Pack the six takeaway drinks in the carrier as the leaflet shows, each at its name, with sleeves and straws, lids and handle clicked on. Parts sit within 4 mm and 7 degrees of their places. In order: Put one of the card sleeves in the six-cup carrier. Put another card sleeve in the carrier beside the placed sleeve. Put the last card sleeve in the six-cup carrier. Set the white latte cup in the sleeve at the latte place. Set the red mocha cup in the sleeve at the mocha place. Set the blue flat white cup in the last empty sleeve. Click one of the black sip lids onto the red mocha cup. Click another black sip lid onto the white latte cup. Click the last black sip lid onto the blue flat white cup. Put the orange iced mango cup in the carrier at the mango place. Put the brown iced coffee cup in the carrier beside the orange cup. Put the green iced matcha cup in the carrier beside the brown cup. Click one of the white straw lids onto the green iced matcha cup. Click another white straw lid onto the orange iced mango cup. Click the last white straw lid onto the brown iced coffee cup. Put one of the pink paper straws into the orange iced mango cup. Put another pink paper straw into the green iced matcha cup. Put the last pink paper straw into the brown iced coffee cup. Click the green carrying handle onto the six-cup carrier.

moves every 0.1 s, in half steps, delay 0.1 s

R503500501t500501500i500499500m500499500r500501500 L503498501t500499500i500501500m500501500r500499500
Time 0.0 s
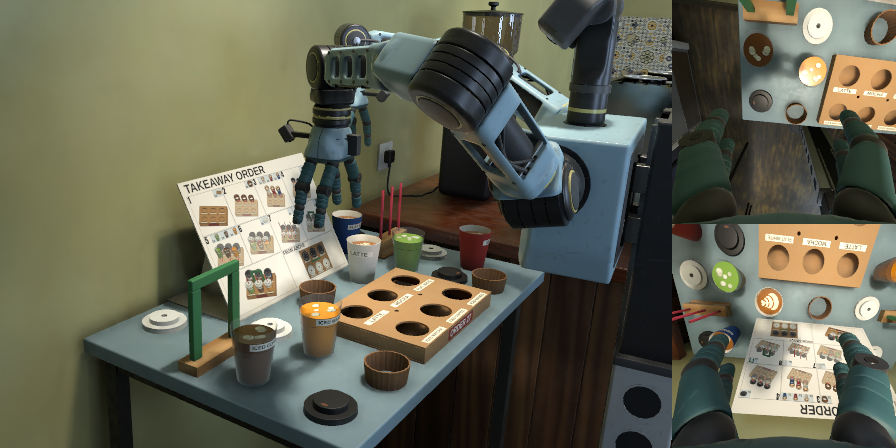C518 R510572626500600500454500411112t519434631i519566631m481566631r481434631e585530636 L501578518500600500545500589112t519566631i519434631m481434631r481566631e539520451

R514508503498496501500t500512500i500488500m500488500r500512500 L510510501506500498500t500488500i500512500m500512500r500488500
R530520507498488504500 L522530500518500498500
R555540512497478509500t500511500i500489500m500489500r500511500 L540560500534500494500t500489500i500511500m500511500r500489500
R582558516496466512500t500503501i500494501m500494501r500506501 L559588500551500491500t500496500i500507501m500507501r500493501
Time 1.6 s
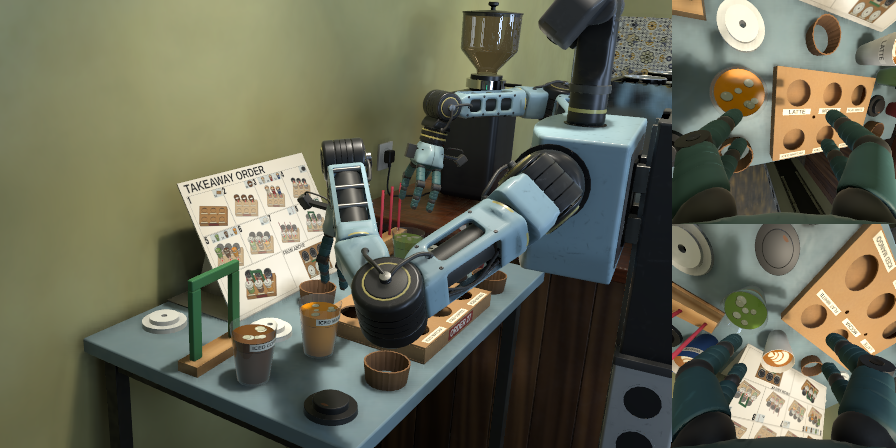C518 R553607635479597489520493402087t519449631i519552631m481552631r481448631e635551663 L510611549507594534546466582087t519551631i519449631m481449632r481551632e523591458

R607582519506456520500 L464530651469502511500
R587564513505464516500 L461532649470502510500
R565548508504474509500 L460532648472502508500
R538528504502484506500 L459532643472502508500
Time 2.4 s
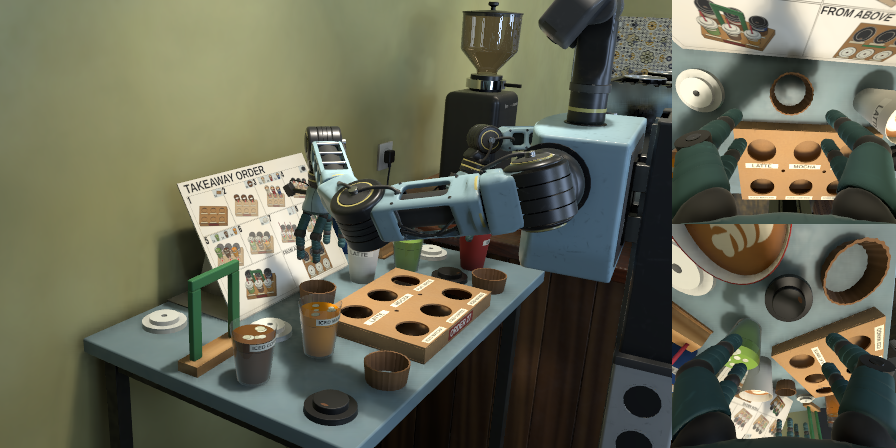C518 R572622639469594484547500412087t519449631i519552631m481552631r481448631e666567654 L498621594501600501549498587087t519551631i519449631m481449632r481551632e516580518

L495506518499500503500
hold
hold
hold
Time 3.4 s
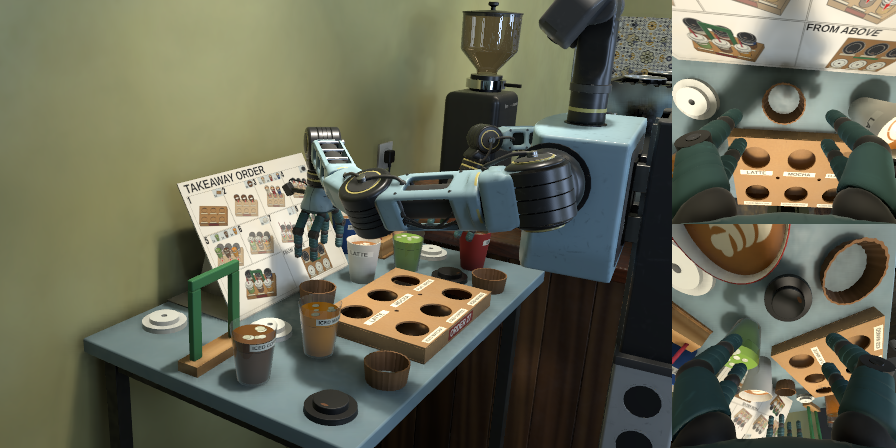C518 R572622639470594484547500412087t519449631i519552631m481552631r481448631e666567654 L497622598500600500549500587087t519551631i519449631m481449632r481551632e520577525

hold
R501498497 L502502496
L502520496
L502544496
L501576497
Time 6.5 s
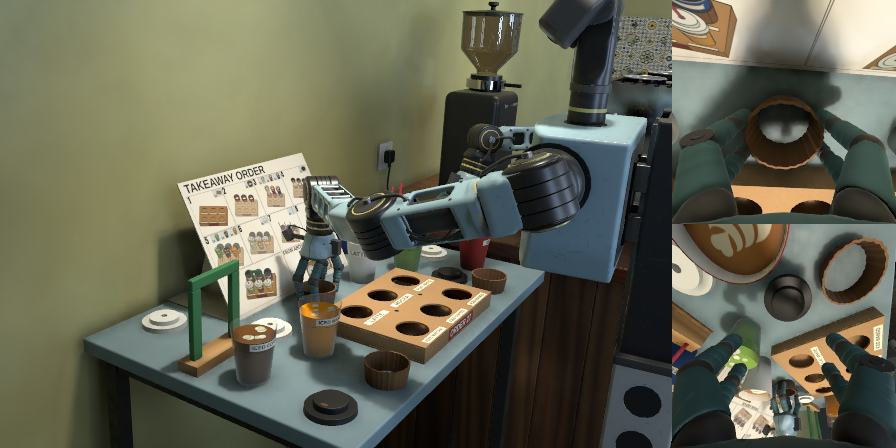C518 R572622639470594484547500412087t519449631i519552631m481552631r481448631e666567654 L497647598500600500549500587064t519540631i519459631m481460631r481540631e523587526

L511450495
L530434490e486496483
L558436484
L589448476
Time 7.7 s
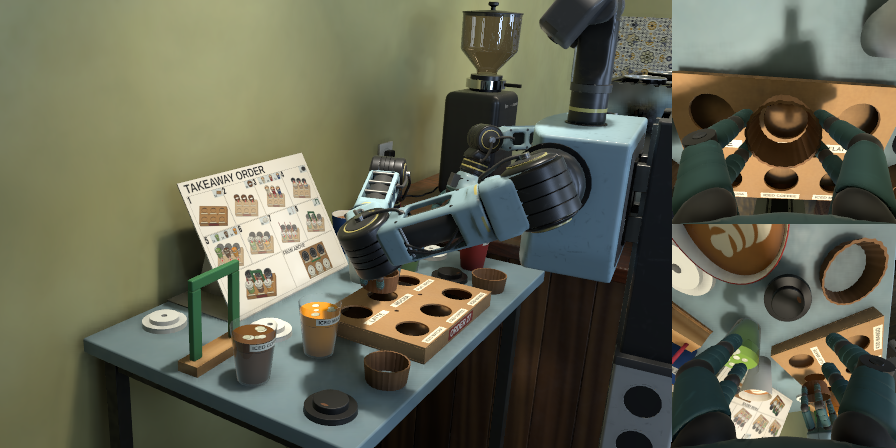C518 R573622639470594484547500412087t519449631i519552631m481552631r481448631e665567654 L530635591499600500550500587061t519538631i519461632m481462632r481538632e520591515

L505504497
L503500498499500498500
hold
hold
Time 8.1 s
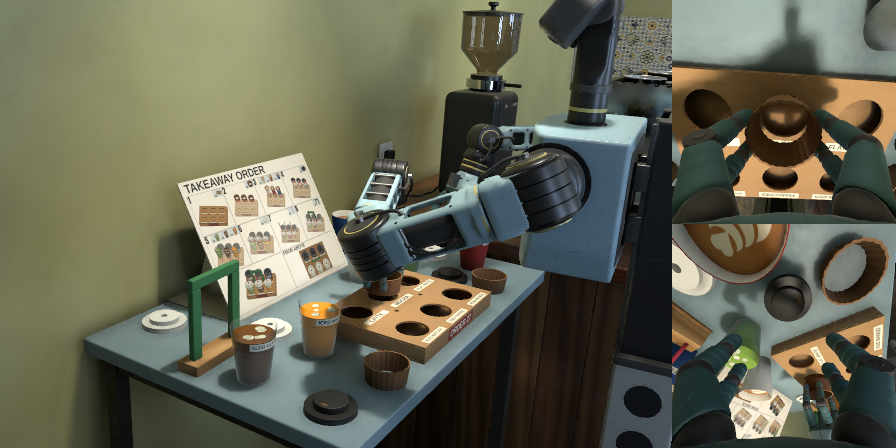C518 R572622639470594484547500412087t519449631i519552631m481552631r481448631e665567654 L531636590500600500549500587061t519538631i519461632m481462632r481538632e520592515

L500506500
L501512502498500501500
L501518502
L503518501
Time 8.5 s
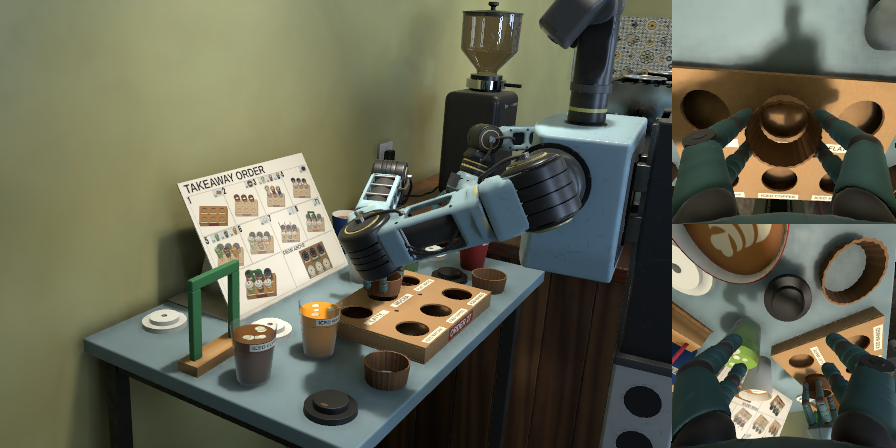C518 R572622639470594484547500412087t519449631i519552631m481552631r481448631e666567654 L531637591500600499549501587061t519538631i519461632m481462632r481538632e520592516

hold
hold
hold
hold
Lt500497499i500504499m500503499r500497499
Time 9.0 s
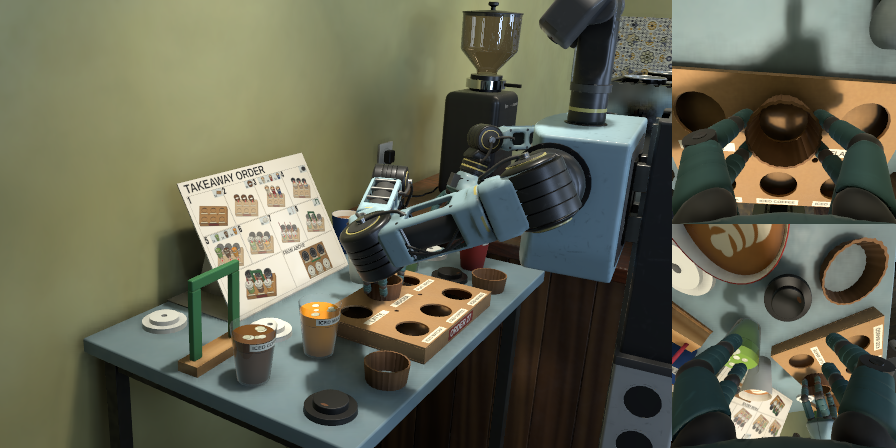C518 R572622639470594484547500412087t519449631i519552631m481552631r481448631e665567654 L531639591500600499549501587062t519538631i519461631m481461631r481538631e521593516

Lt500499500i500501500m500501500r500499500
Lt500501500i500499500m500499500r500501500
L501494497t500504500i500497500m500497500r500504500
L501480497t500505500i500495500m500495500r500505500
L500462496t500513500i500487500m500487500r500513500e489478505
L497452485500504500500t500511500i500490500m500489500r500511500e478462495
L494448468500512500500t500507500e467450478
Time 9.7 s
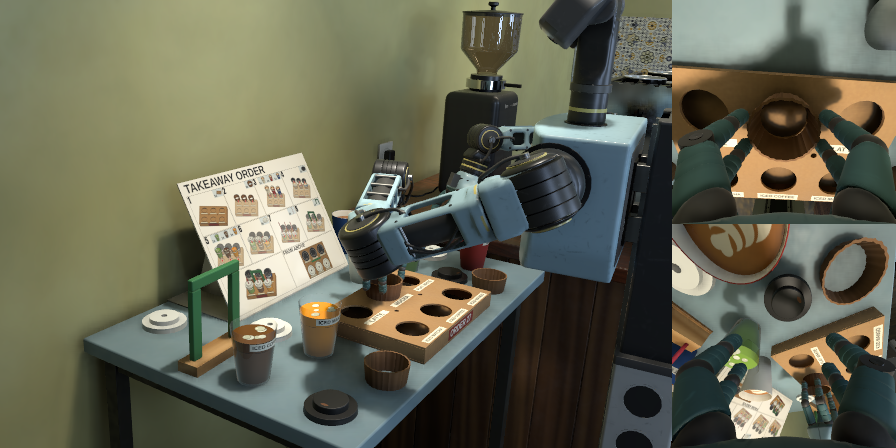C518 R572622639470594484547500412087t519449631i519552631m481552631r481448631e665567654 L531635591500600499549501587079t519547631i519453632m481454632r481546632e520592516

L487452432500526500500e458450442
L479458397499540498500
L473464365499550498500
L470468350499558498500
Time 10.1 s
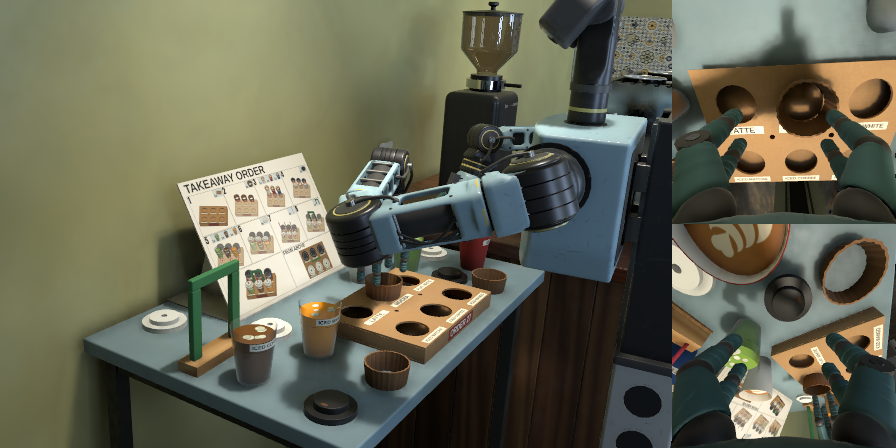C518 R572622639470594484547500412087t519449631i519552631m481552631r481448631e666567654 L529628580500600499562501579087t519551631i519449632m481449631r481551631e514584509

L468470344499560498500
L467472343499562498500
L467474343499562498500
L467474343499562498500
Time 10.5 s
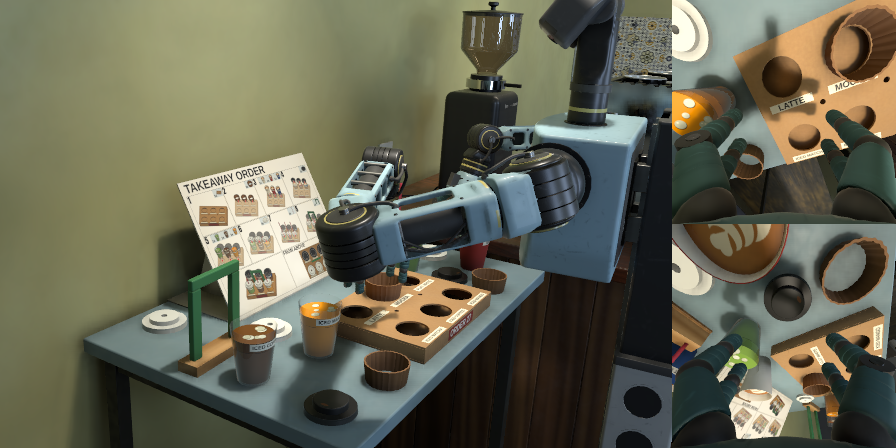C518 R572622639470594484547500412087t519449631i519552631m481552631r481448631e666567654 L524623556500600500584500555087t519551631i519449632m481449631r481551631e511581485

L470478346497560499500
L471484355497556499500
L477498384497544499500
L483510415497532499500
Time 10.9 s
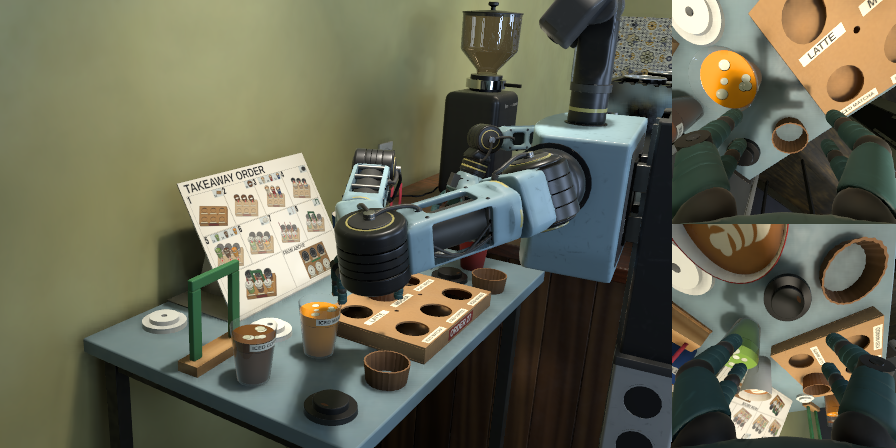C518 R572622639470594484547500412087t519449631i519552631m481552631r481448631e666567654 L519620533500600501597500525087t519551631i519449632m481449631r481551631e517575459

L490512452
hold
L499502491500504500500
L501500497
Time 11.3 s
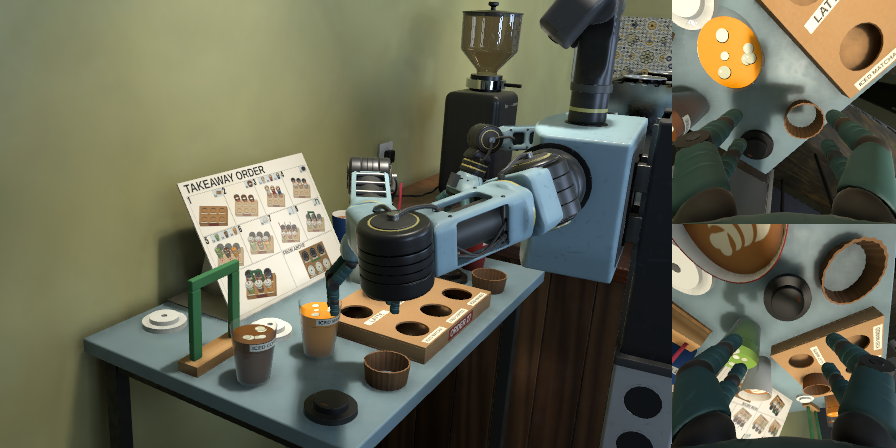C518 R572622639470594484547500412087t519449631i519552631m481552631r481448631e665567654 L517621525500600500599500515087t519551631i519449632m481449631r481551631e523572449

hold
hold
B496502497
B485508488
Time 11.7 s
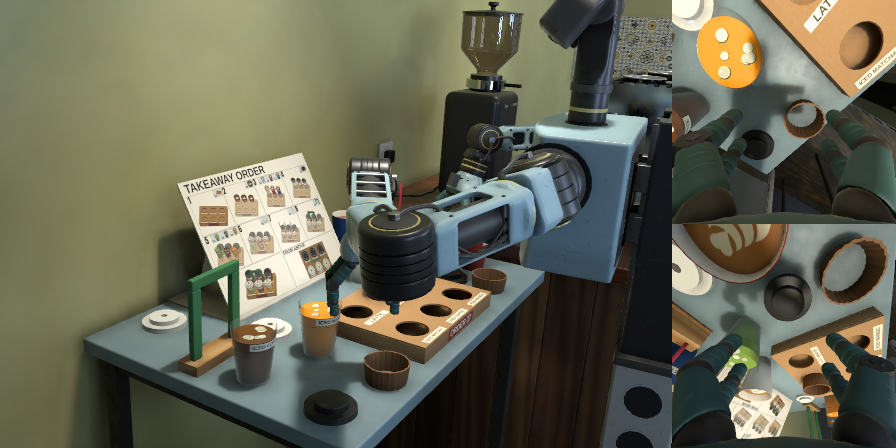C518 R572622639470594484547500412087t519449631i519552631m481552631r481448631e665567654 L517621524500600500599500514087t519551631i519449632m481449631r481551631e523572448

B471515477
B460521469
B459521468
B466518474
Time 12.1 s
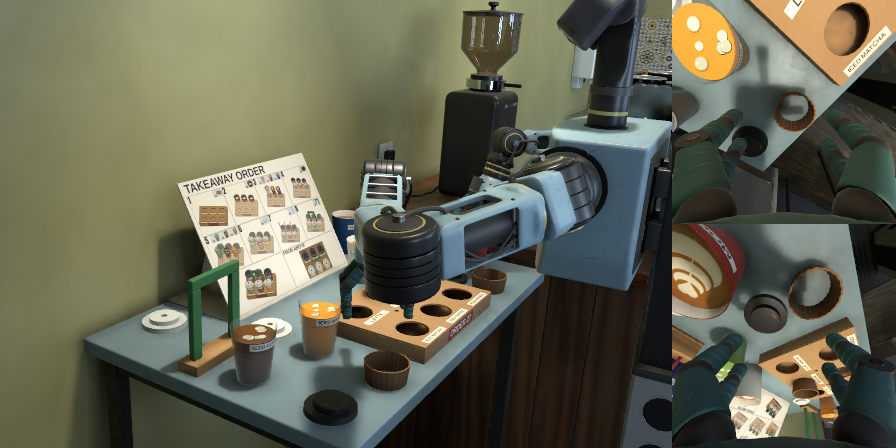C518 R588622631469594486541500409087t519449631i519552631m481552631r481448631e679567642 L525621520500600500600500507087t519551631i519449632m481449631r481551631e525571444

B481510485
hold
hold
hold
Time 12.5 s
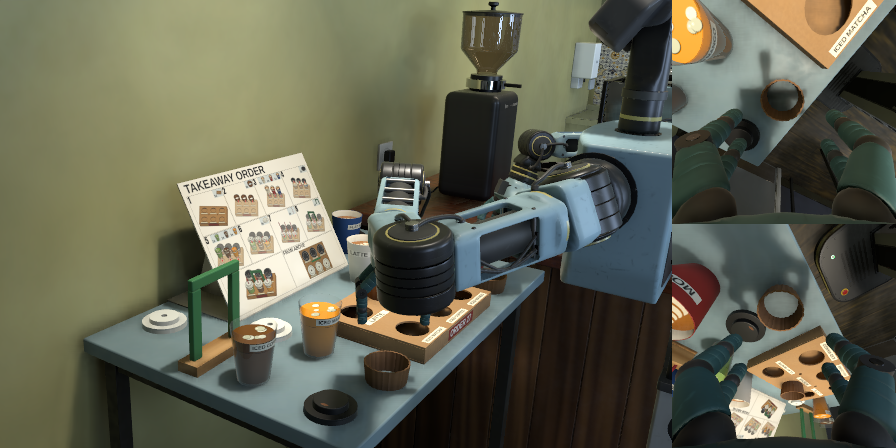C518 R596622624468594487538500407087t519449631i519552631m481552631r481448631e690567630 L529621516500600500600500504087t519551631i519449632m481449631r481551631e526572441

hold
hold
hold
hold
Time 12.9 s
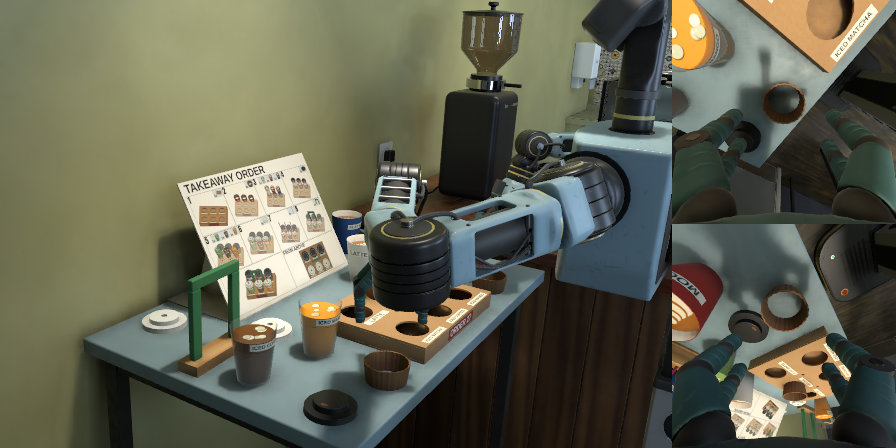C518 R596622625468594487538500407087t519449631i519552631m481552631r481448631e690567631 L529621517500600500600500504087t519551631i519449632m481449631r481551631e526571441

hold
R500500500
hold
hold
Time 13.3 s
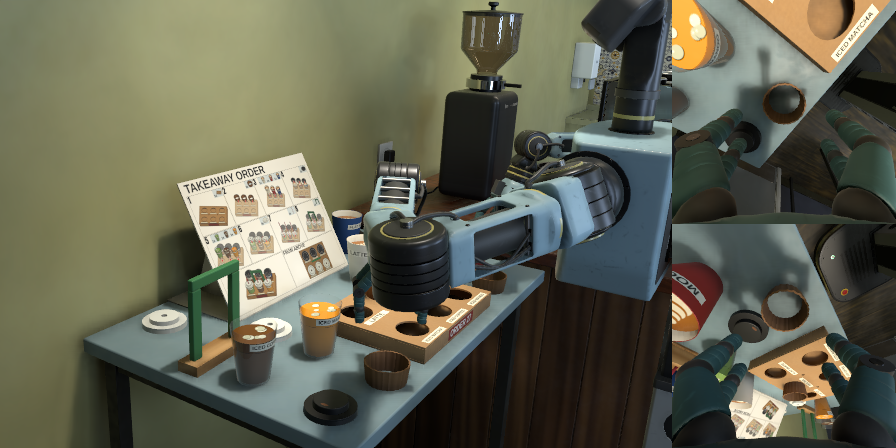C518 R595622626468594487538500407087t519449631i519552631m481552631r481448631e689567631 L528622518500600500600500504087t519551631i519449632m481449631r481551631e526572441

R502520496
R500544497
R500578497
R502598499
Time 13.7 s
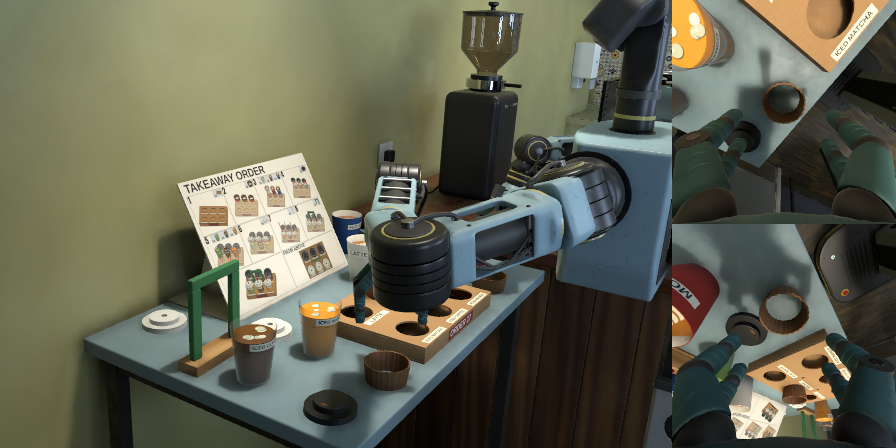C518 R595626625468594487538500407087t519449631i519552631m481552631r481448631e689567631 L528621517500600500600500504087t519551631i519449632m481449631r481551631e526572441

R502604499
R503594497
R503574497
R503552497
